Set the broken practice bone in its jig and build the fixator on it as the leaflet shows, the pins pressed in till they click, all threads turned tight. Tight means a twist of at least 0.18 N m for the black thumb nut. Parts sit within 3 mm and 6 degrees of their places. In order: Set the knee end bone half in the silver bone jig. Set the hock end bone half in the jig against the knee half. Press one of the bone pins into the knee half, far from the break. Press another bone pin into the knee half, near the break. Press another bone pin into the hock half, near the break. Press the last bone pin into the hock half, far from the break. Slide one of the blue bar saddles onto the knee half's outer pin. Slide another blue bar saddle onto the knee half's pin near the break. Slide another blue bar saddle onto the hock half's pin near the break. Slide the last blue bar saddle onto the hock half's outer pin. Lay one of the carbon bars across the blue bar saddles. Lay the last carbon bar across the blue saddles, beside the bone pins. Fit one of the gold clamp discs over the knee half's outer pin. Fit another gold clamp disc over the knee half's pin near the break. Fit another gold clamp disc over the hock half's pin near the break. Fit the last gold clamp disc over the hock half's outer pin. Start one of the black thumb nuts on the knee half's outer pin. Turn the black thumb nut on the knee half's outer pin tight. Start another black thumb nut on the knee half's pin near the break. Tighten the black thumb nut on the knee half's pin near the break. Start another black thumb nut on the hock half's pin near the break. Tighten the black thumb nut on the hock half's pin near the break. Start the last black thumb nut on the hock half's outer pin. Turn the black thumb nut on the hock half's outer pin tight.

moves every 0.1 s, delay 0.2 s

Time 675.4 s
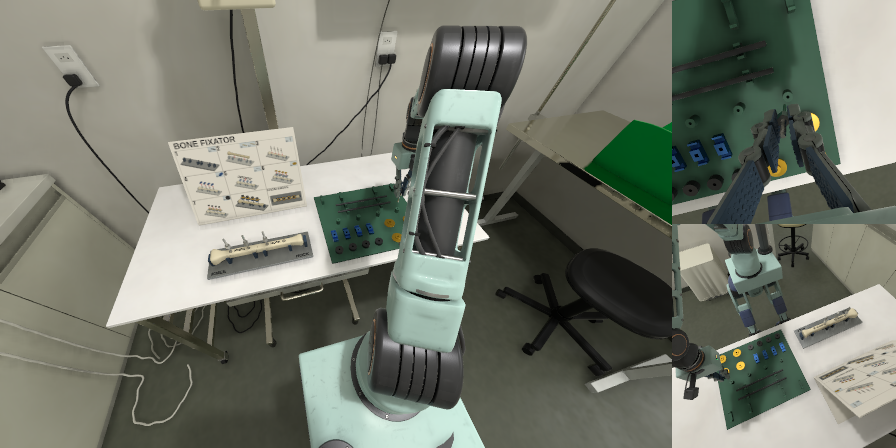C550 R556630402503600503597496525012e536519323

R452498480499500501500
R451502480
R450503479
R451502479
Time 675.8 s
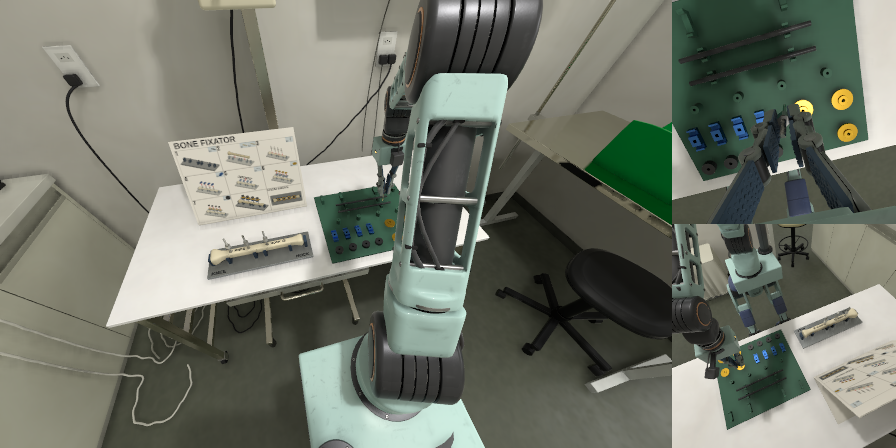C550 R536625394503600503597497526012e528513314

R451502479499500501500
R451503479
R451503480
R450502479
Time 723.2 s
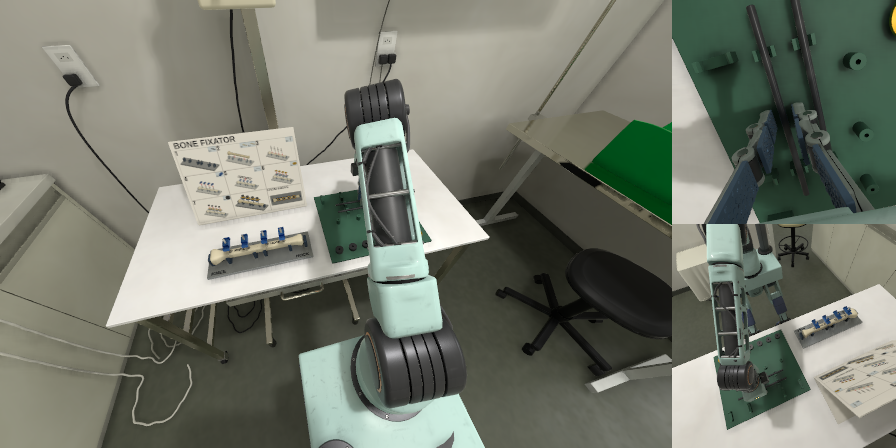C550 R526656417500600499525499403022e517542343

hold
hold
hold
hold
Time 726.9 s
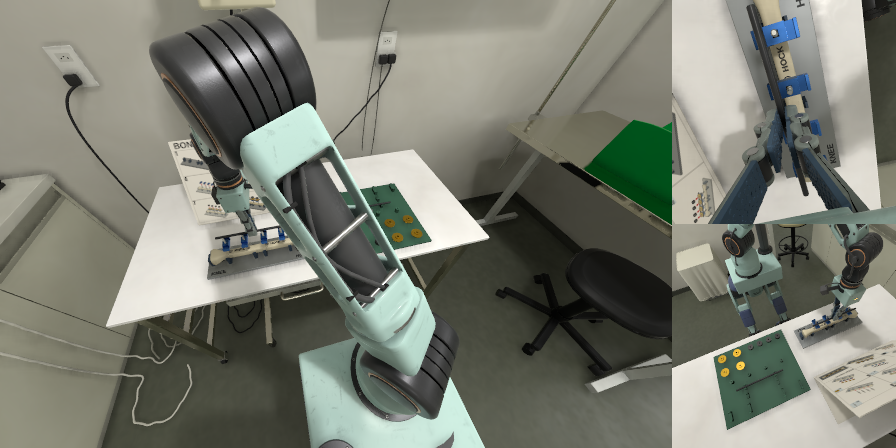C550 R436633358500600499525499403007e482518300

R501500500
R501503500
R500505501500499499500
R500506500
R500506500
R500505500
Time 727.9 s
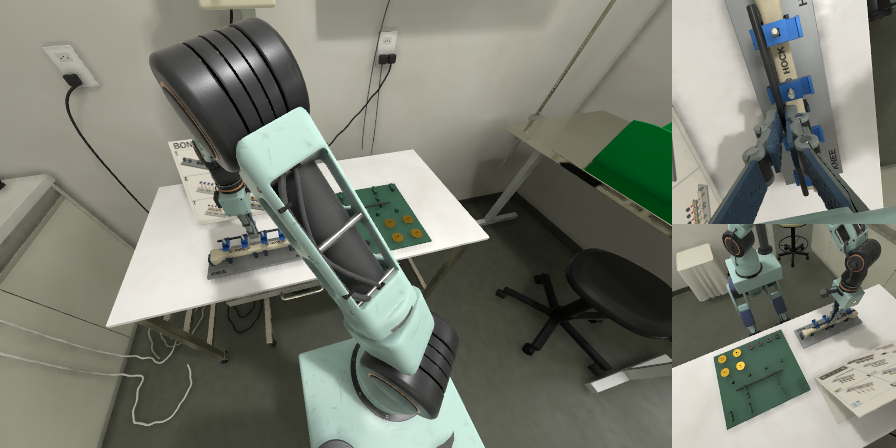C550 R436637358500600499526499403007e481520301

hold
hold
hold
hold
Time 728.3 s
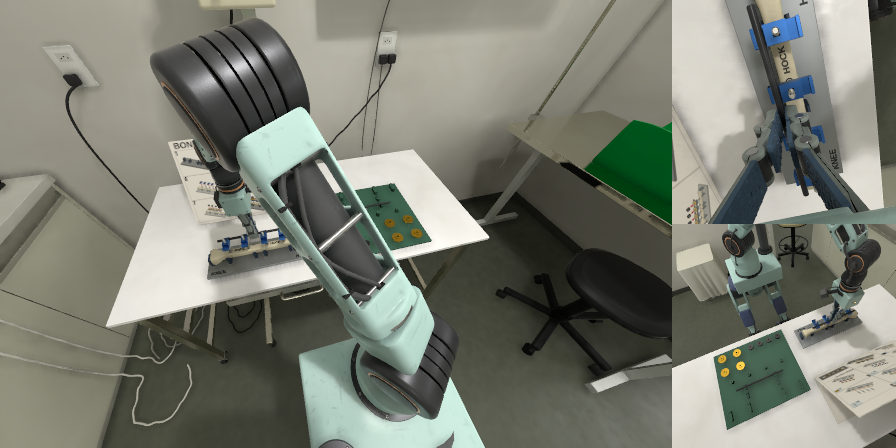C550 R436637358501600499526498403007e481520301

hold
R501500500500500500510
hold
R500500500
hold
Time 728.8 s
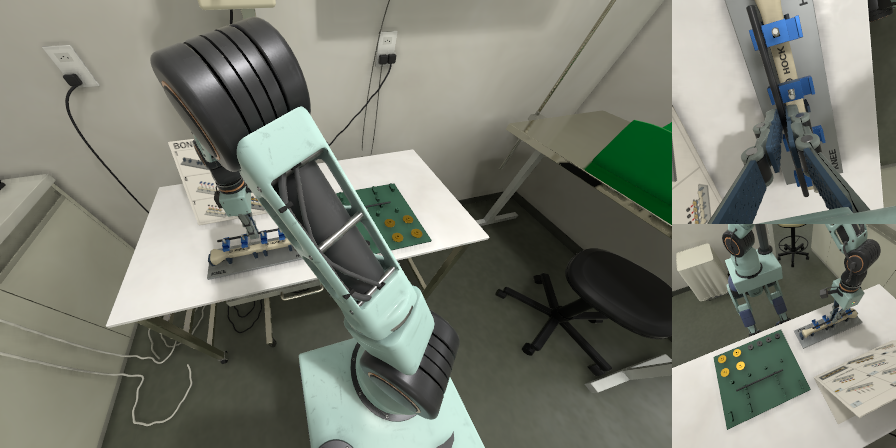C550 R436637358501600498526498403017e481520301

hold
hold
R501486500
R503472501
R512463506
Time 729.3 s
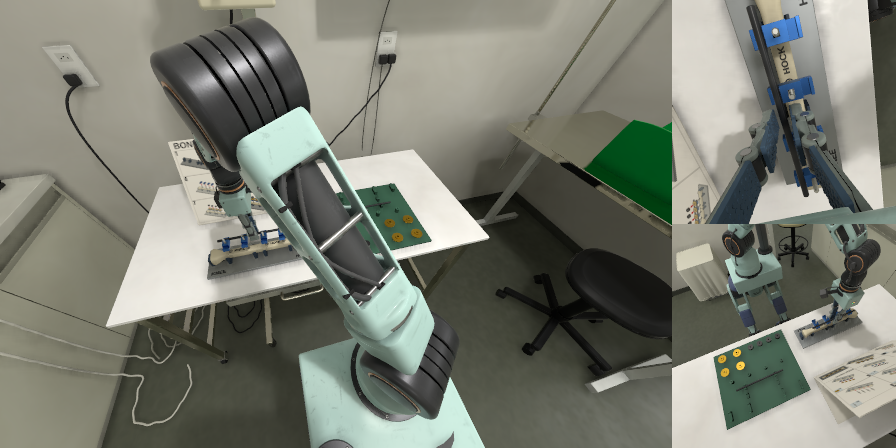C550 R436637358501600498526498403017e482519300

R523465513500500500505
R535479519
R542497522
R545509524
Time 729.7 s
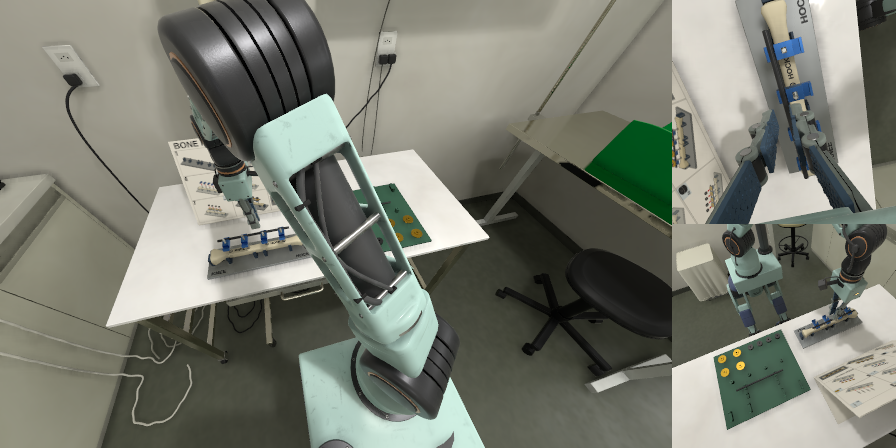C550 R443622362500600499526499403022e490514299

R545513524
R546515524
R545515523
R545515523
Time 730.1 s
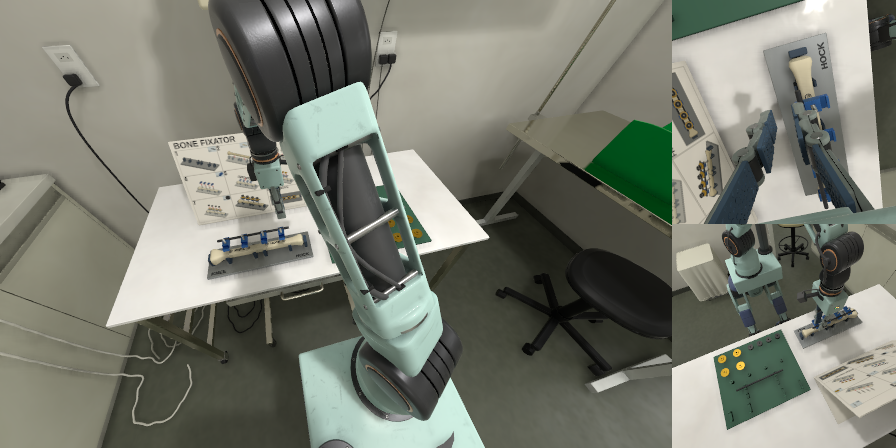C550 R463625372500600498526498403022e495514304

R545515523
R545514524500501500500
R545514524
R545515524
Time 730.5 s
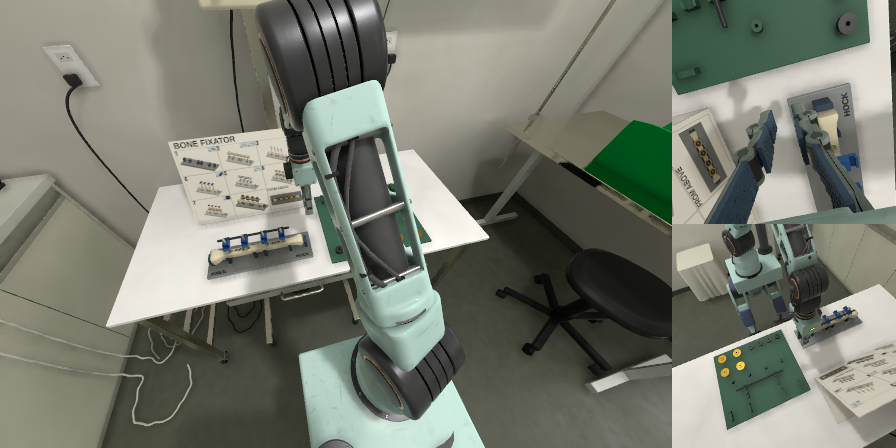C550 R482632383500600498526498403022e500516313

R544515523
R545515523
R545514524
R545514523
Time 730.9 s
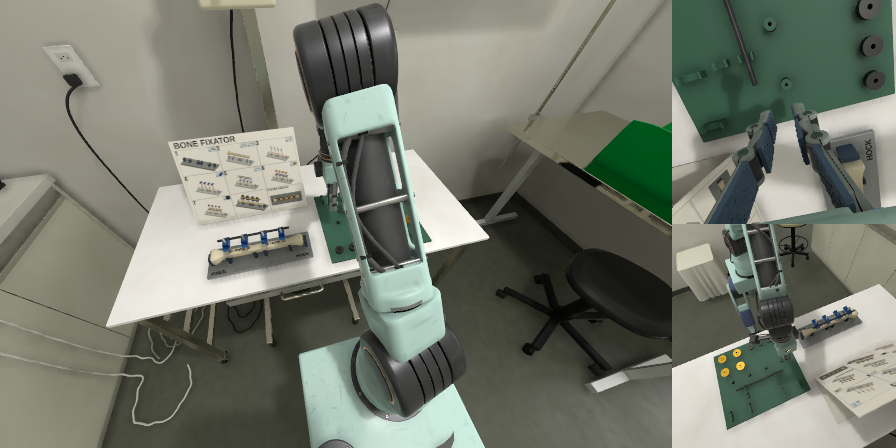C550 R502639393500600498525498403022e506521322

R544514523
R538513520
R531510516
R520506510
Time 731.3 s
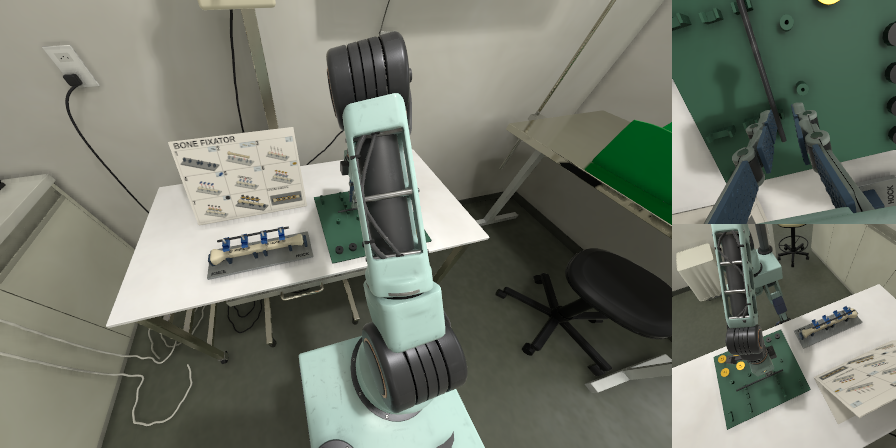C550 R521645403500600498525498403022e513529332

R511503506
R505502503
hold
hold
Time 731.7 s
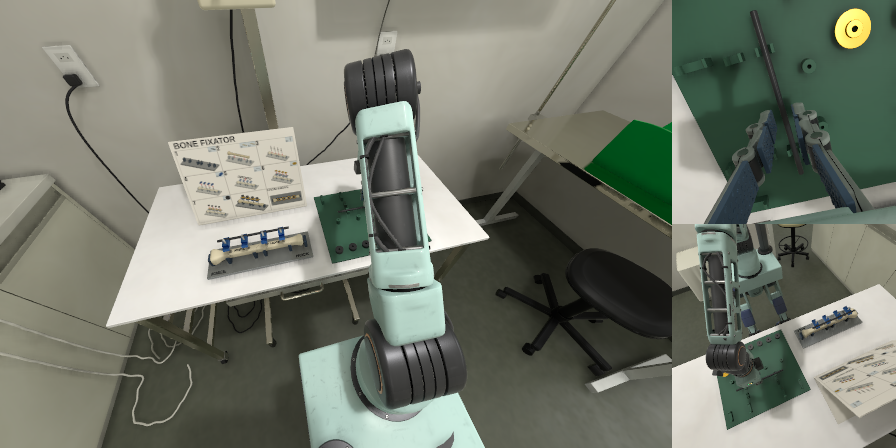C550 R529647408500600498525499403022e516531335

hold
R499508500
R499517500
R499519500
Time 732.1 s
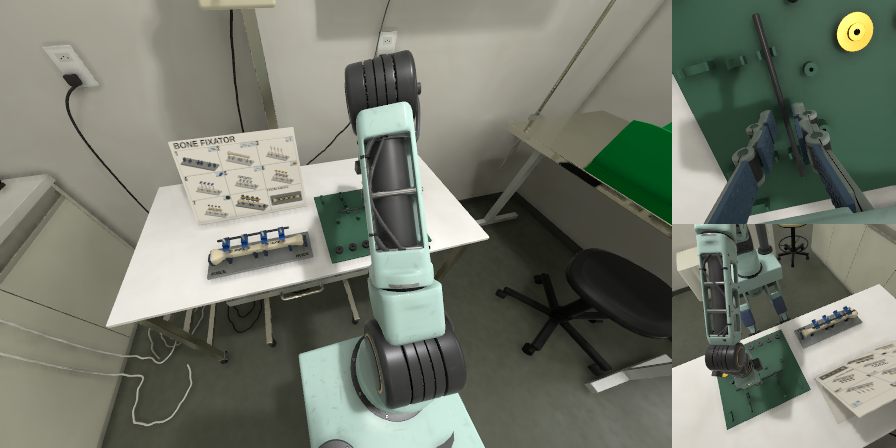C550 R529648408500600499525499403022e516532336

R500515499
R500510500
R500507500
hold
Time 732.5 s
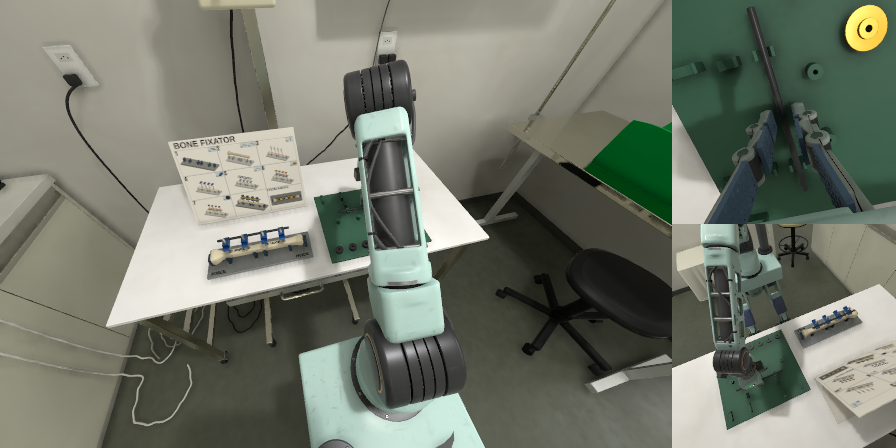C550 R529656408500600499525499403022e516535338

hold
R500500500500500500478
hold
hold
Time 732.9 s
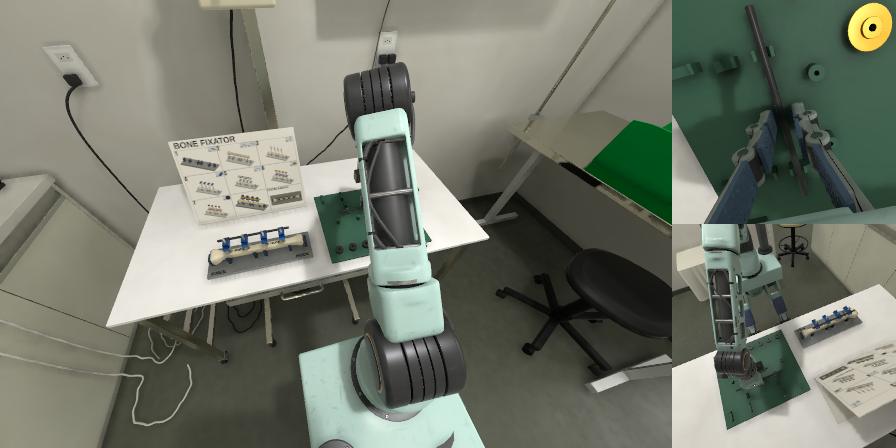C550 R529656408500600499525499403020e516535338

hold
hold
hold
hold
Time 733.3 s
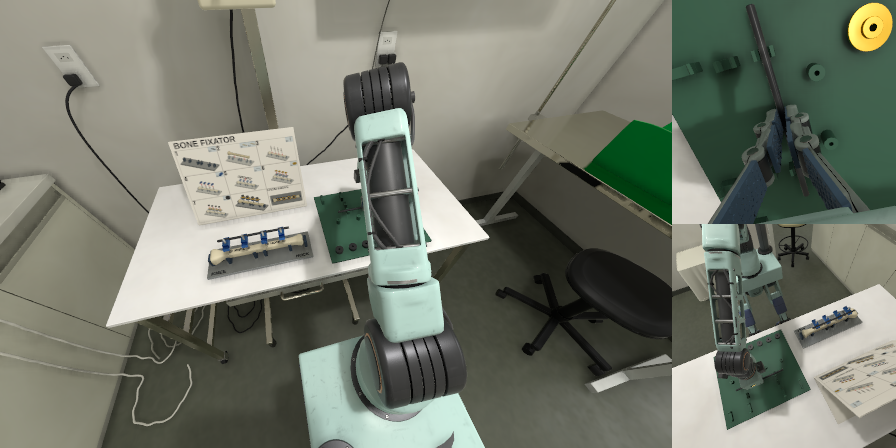C550 R529656408500600499525499403007e516535338

hold
R495489497
R488478493
R476477485
R464482478500500500500
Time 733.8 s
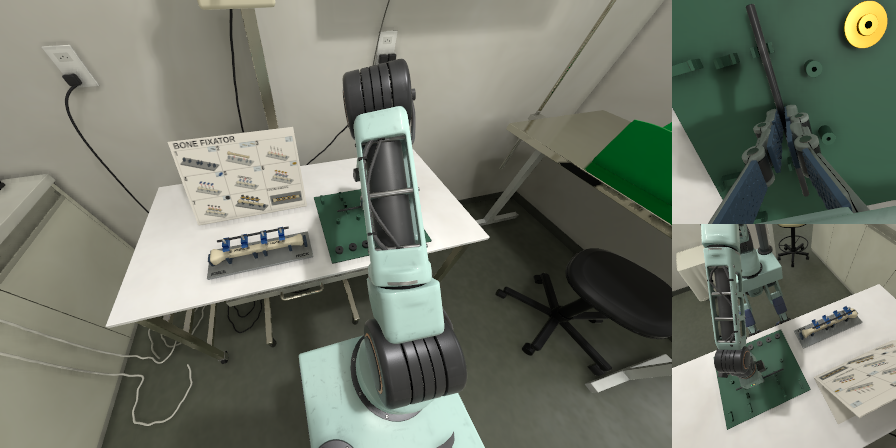C550 R526651406500600499525499403007e515532336

R458485475
R459485475
R459485475
R458485474
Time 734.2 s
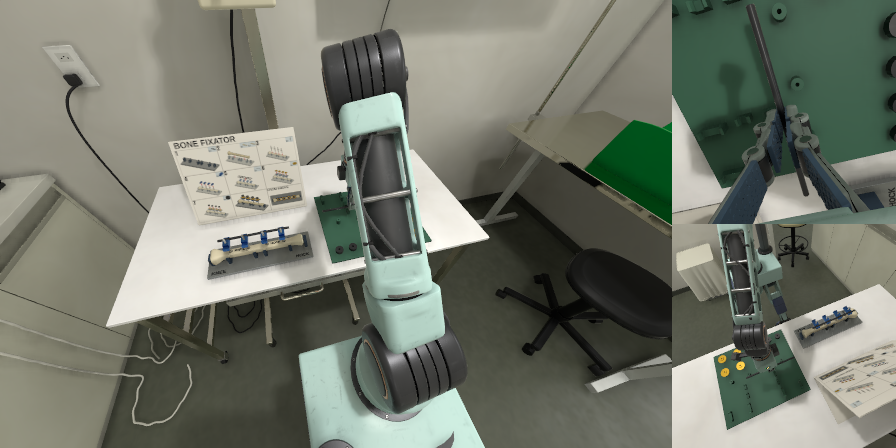C550 R510644396500600500525500403007e507523325

R459486474
R459486474
R459485475
R459485475
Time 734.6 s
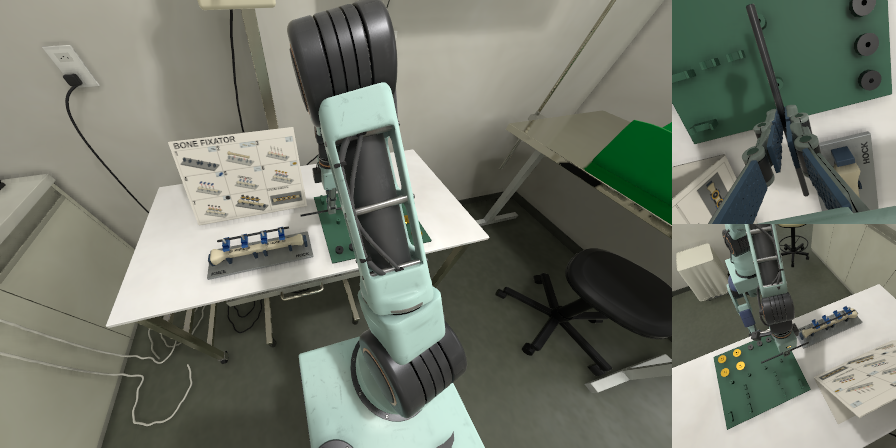C550 R492638384500600499525499403007e501517314

R459486475
R459486475
R459485475
R457485474
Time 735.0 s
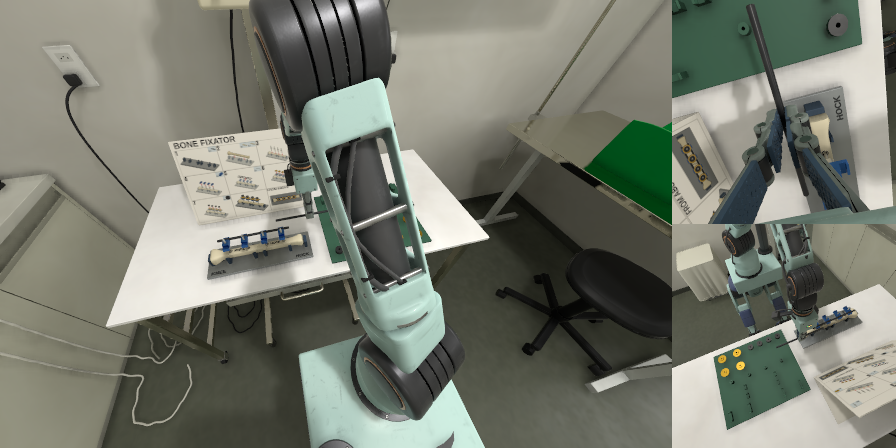C550 R474631373500600499525499403007e497513305

R458485475
R459486476
R458486474
R459490474
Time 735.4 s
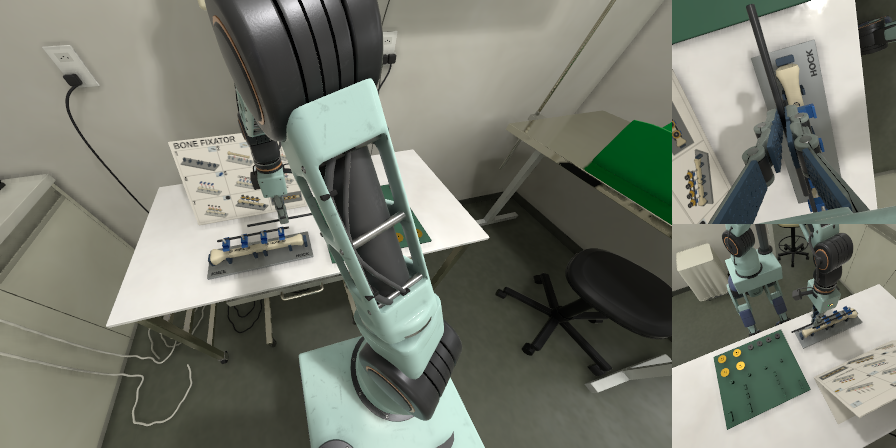C550 R456625362500600499525499403007e494511297

R463504477
R469519481
R480525489
R493522496
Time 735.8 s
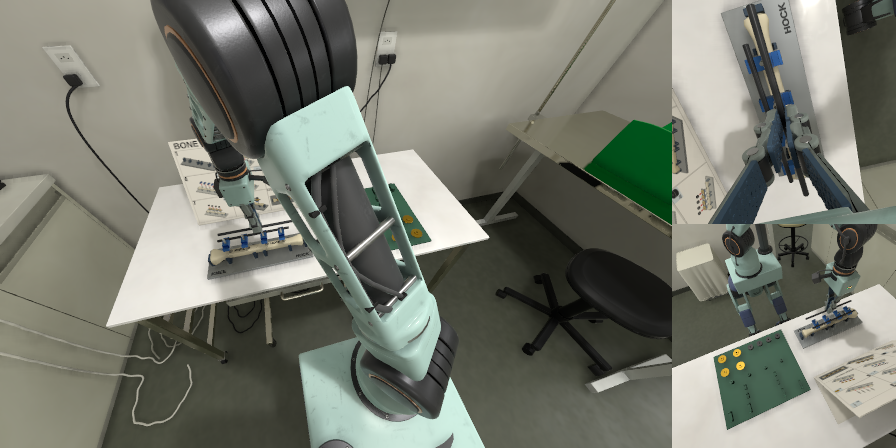C550 R440626352501600499525499403007e488513294

R499515499
R500508500
R501504500
hold
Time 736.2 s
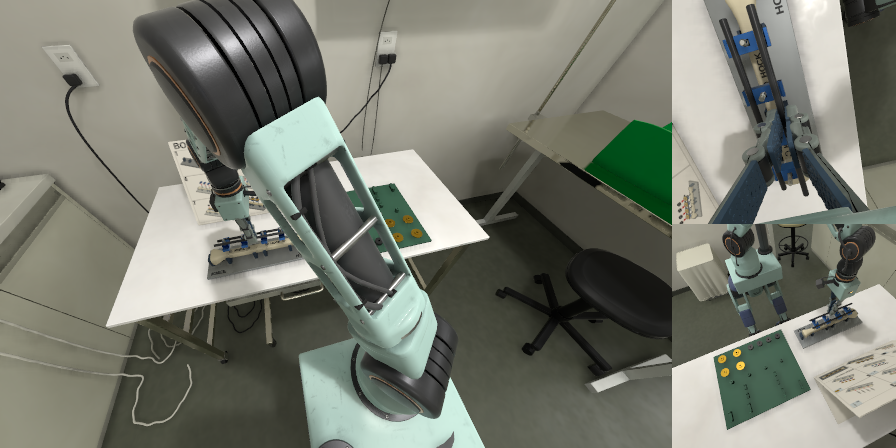C550 R438633351500600499525499403007e485515296

R500500500
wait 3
R500501500500499500500
R500504501
R500506501500499500500
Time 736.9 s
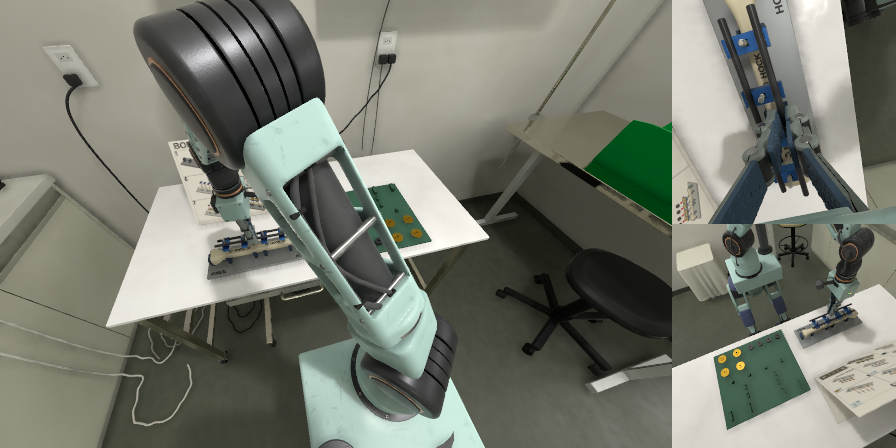C550 R438634351500600499526499403007e484515296

R500506500
R500505500
R500505500
R500505500
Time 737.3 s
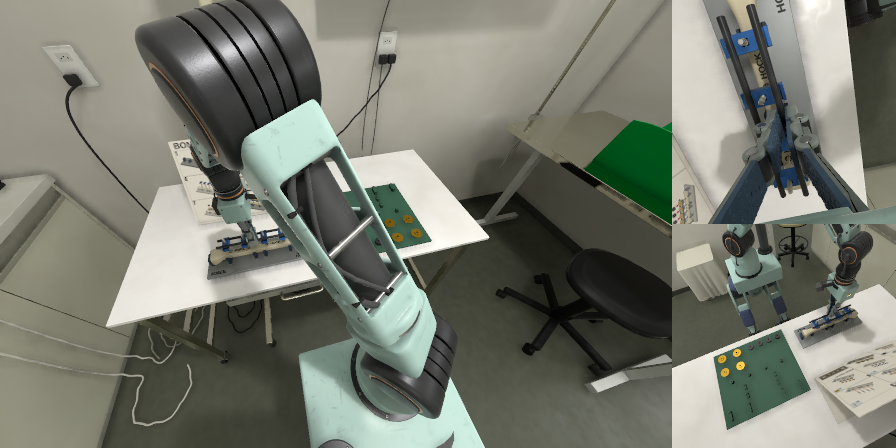C550 R438636351500600499527499404007e483516297

R500504500
R500500500
hold
hold
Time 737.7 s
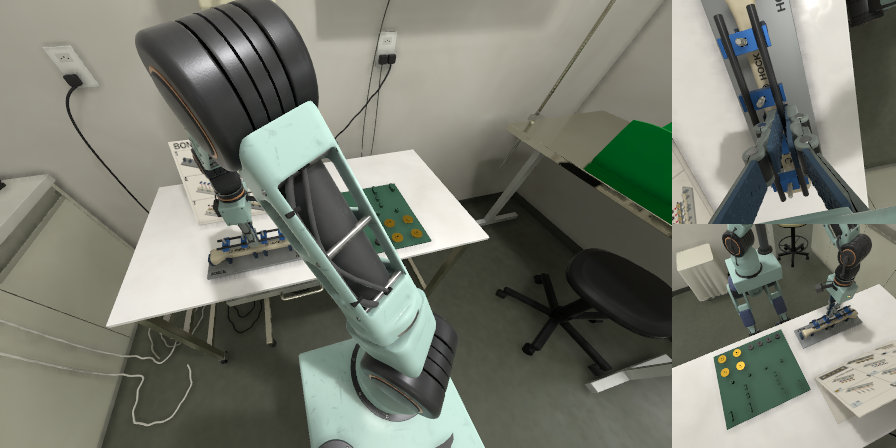C550 R438637351500600499527499404007e483516297

hold
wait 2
R500500500500500500510
hold
hold
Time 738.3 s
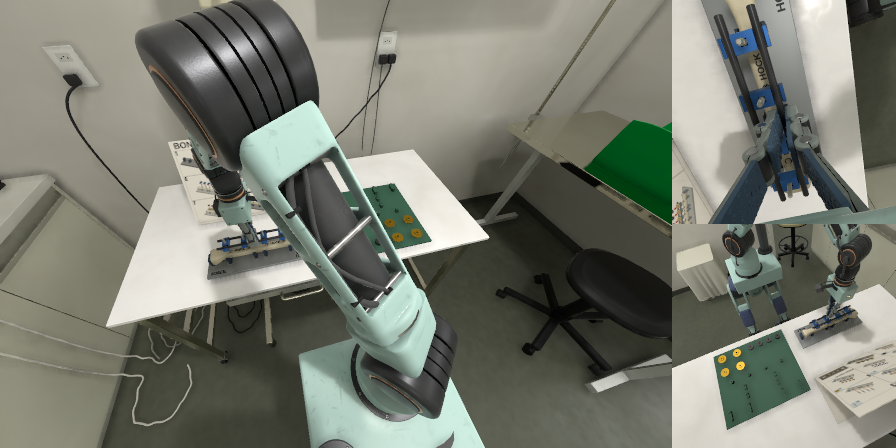C550 R438637351500600499527499404007e483516297

hold
hold
hold
R500486501
R503472501
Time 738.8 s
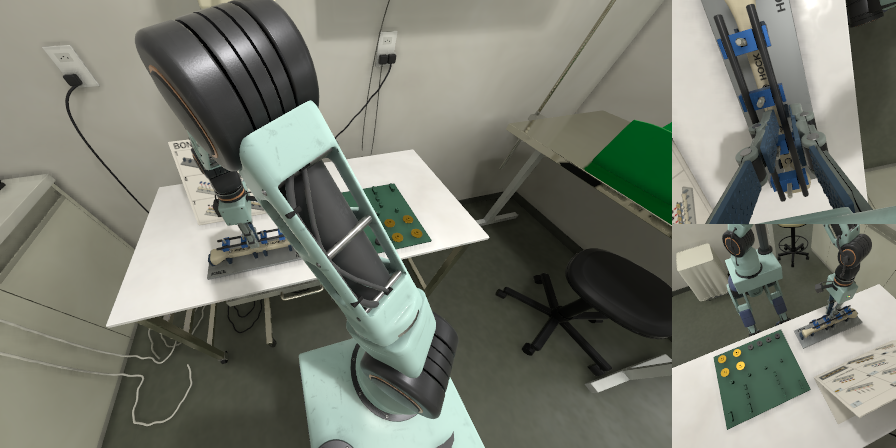C550 R438637351500600499527499404017e483516297

R513463502
R523465503500500500515
R528476504
R527490505500498499500
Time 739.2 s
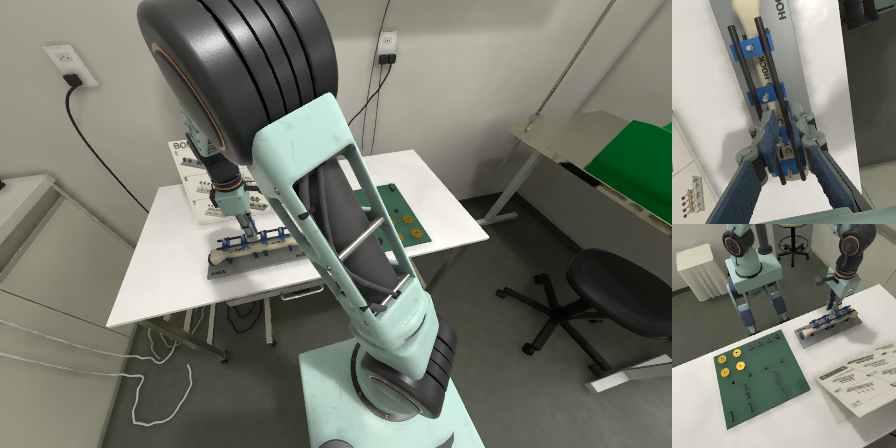C550 R442625352500600499527499404017e491511293

R521499504499491499500
R515502503499485500500
R515504502500485500500
R518505503500485499500
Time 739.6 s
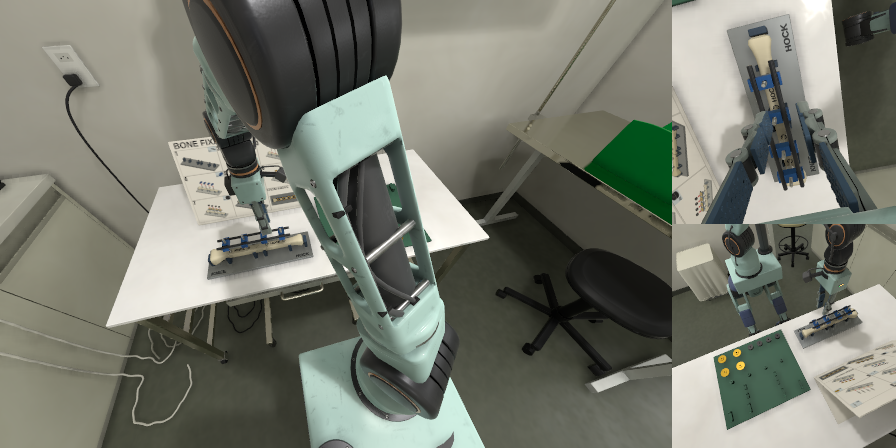C550 R452621353500600499535499406032e497508292

R528507504500484499500
R539509507500484500500
R545511507500483500500
R545512507500483500500
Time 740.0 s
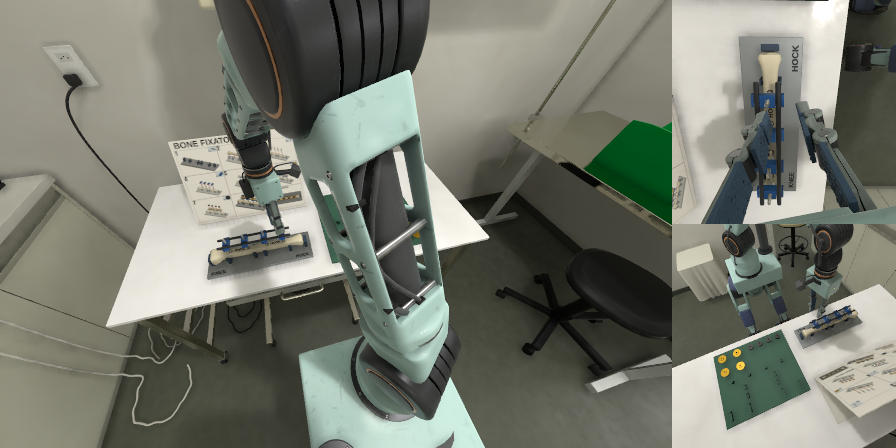C550 R462623355501600499556499417032e502507293

R545512507500483500500
R546511507500483500500
R545511507500483499500
R545511508500482499500
